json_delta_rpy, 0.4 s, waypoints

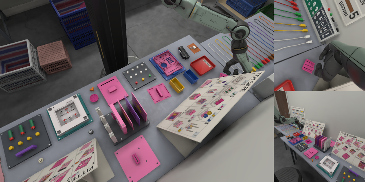R 726 62 48, -5 -29 -96, 99 10 -8, 6, tips 22 38 128, 24 74 131, 8 52 89, -13 49 80. Base. Camera 573 -624 770, -26 37 -89, 80 60 1

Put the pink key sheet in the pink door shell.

{"arm": {"position": {"x": -12.0, "y": -4.0, "z": 2.0}, "rotation": {"roll": 6.1, "pitch": -1.0, "yaw": 0.9}, "grip": 0.01, "thumb": {"thumb_x": 1.0, "thumb_y": 4.2, "thumb_z": -1.0}, "index": {"index_x": 1.0, "index_y": -4.3, "index_z": -1.0}, "middle": {"middle_x": 0.0, "middle_y": 0.0, "middle_z": -2.0}, "ring": {"ring_x": 0.0, "ring_y": 0.0, "ring_z": -2.0}}}
